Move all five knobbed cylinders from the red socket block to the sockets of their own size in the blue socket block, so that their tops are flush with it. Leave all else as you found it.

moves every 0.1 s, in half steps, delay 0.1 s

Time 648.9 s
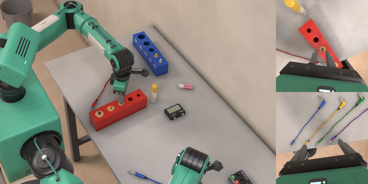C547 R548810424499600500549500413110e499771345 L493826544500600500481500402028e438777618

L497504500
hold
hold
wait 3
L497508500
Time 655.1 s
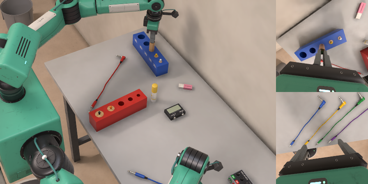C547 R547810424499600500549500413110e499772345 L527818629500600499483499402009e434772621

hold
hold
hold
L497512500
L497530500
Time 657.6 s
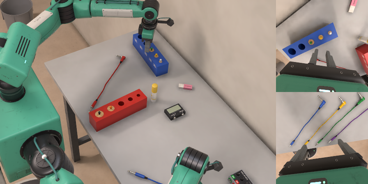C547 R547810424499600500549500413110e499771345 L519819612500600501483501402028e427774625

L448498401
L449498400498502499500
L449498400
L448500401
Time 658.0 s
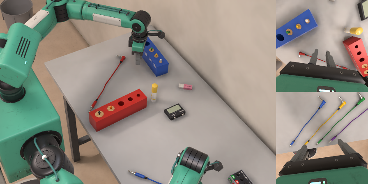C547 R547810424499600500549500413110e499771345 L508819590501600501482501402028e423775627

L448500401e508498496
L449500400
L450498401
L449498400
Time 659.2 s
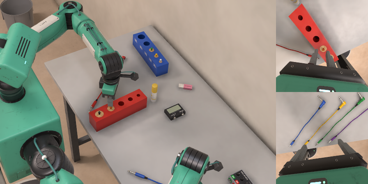C547 R548810424499600500549500413110e499771345 L483825538500600500481500402028e438778618

L496514499e500510500
Le499502502
hold
L498496499
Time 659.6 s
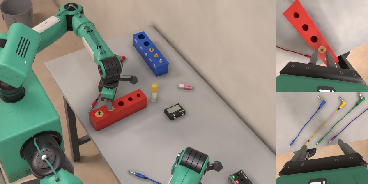C547 R548810424499600500549500413110e499771345 L483827537500600500481500402028e438779618

hold
L497504500
L497512500
L497518500
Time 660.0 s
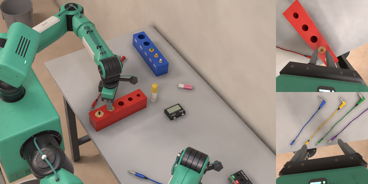C547 R547810424499600500549500413110e499771345 L483829537500600500481500402028e438780618

L497516500
L499510502
hold
L497500500
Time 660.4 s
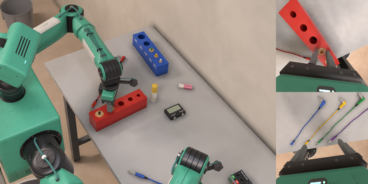C547 R548810424499600500549500413110e499771345 L483831537500600500481500402028e438781618

hold
hold
L497498500500500500472
hold
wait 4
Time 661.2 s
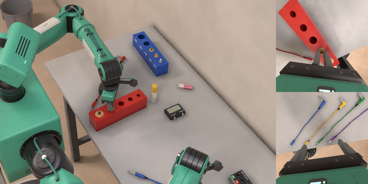C547 R548810424499600500549500413110e499771345 L483831537500600500481500402009e438781618

hold
hold
L497476500
L499448502
L499416502
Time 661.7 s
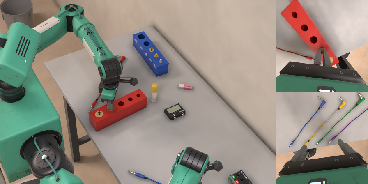C547 R548810424499600500549500413110e499771345 L483826537500600500481500402009e438778618

L499400504
L506410525
L515434549
L525462575
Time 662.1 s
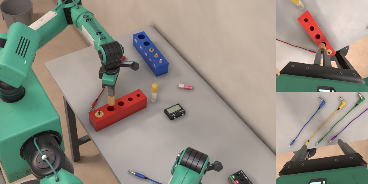C547 R547810424499600500549501413110e499771345 L485808542500600500481500402009e436769620

L533482591
L535492598
L535498598e461498521
L535500598
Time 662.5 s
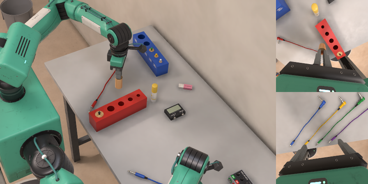C547 R547810424499600500549500413110e499771345 L492805563499600499481499402009e426769625

L534498600
L534500600
L535500598
L535500598
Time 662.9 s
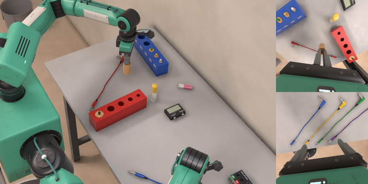C547 R547810424499600500549500413110e499771345 L500806584500600499481499402009e421770628

L535498598
L535498598e500496500
L535498598e508492496
L535500598e512494494
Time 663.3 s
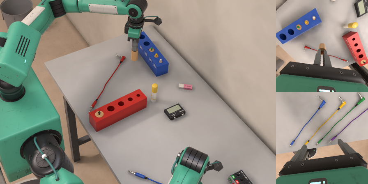C547 R547810424499600500549500413110e499771345 L508805606500600499481499402009e420769628

L536500597e523498490
L536498597e527492488
L535504595
L532508586
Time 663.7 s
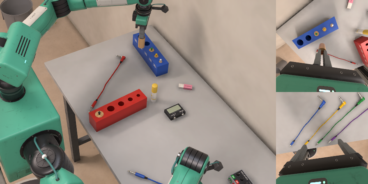C547 R548810424499600500549500413110e499770345 L516805627499600499481499402009e425768626

L526516571
L519520550
L511524534
L505522516
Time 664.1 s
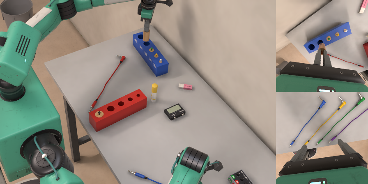C547 R548810424499600500549500413110e499770345 L521810639500600500481500402009e430769624

L501514506
L499506502
hold
L498500499
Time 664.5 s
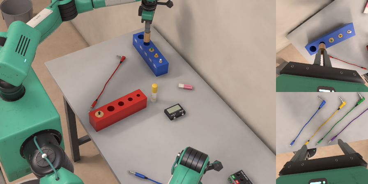C547 R547810424499600500549500413110e499770345 L521812640500600500481500402009e430770623

hold
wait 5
L497500500
L497504500
L496506499
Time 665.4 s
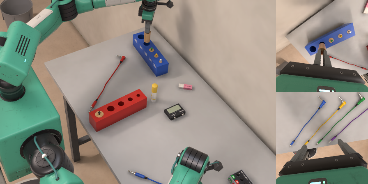C547 R547810424499600500549500413110e499770345 L521813640500600500481500402009e430770623

L496508499
L497508500
L498508499
L498508499
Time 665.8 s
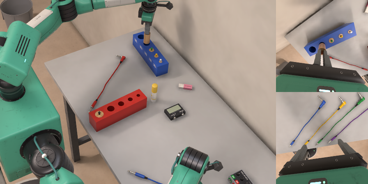C547 R547810424499600500549500413110e499770345 L521815640500600500481500402009e430772623

L497508500
L497506500
L497506500
L497508500
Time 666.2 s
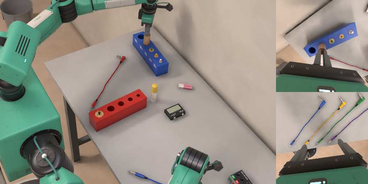C547 R547810424499600500549500413110e499770345 L521817640500600500481500402009e430773624

L497508500
L497506500
hold
hold
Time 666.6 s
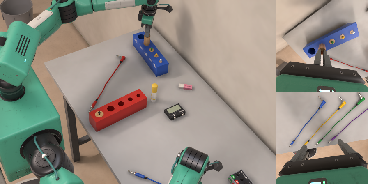C547 R547810424499600500549500413110e499770345 L521818640500600500481500402009e430773624

hold
L497514500
L497532500
L497546500
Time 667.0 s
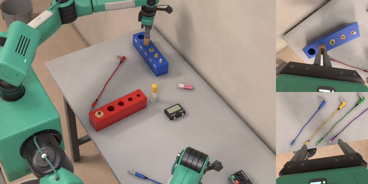C547 R547810424499600500549500413110e499770345 L521822640500600500481500402009e430775624

L498548499e500520497
L496538499e498512499
L497522500
hold
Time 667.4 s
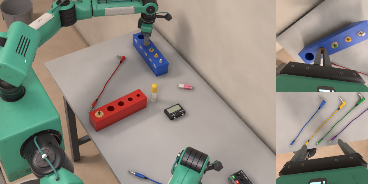C547 R547810424499600500549500413110e499771345 L521830640500600500481500402009e429778624

hold
hold
L497500500500500500519
hold
hold
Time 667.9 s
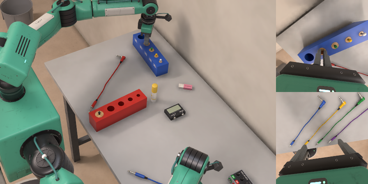C547 R547810424499600500549500413110e499771345 L521831640500600500481500402027e429778624

hold
L498488499
L498470499
L493456489
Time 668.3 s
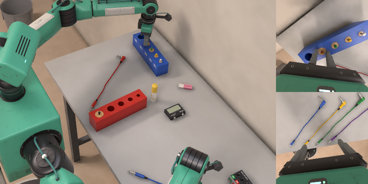C547 R548810424499600500549500413110e499771345 L521828640500600500481500402028e430777624

L482450471
L472458445
L460472421
L456486407e461498518
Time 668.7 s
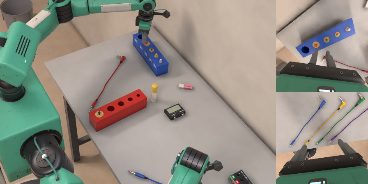C547 R547810424499600500549500413110e499771345 L516820629500600501481501402028e423775627

L454494403
L454498403
L454500403
L454500403
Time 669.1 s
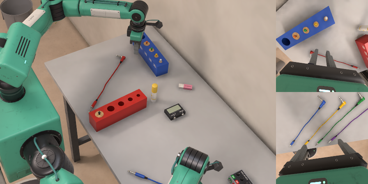C547 R547810424499600500549500413110e499771345 L507819608500600501481501402028e417776630

L452498402e493504502
L452498402e500500500
L452500402e504502498
L453502400e511506496
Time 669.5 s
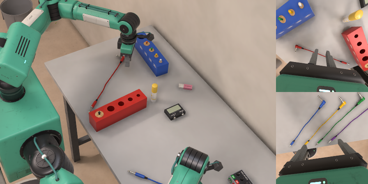C547 R547810424499600500549500413110e499771345 L497819587500600501481501402028e416776630

L455500402e518500494
L454500403
L454498403
L454498403
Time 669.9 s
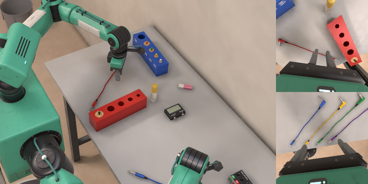C547 R548810424499600500549500413110e499771345 L488819566500600501481501402028e420776628

L454498403
L454500403
L452502402
L456506410
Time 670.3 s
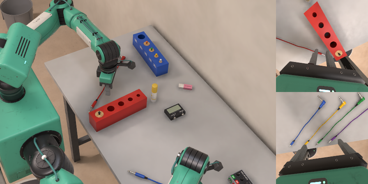C547 R548810424499600500549500413110e499771345 L478820544500600501481501402028e431777623

L462512422
L471520439
L479528458
L487526477
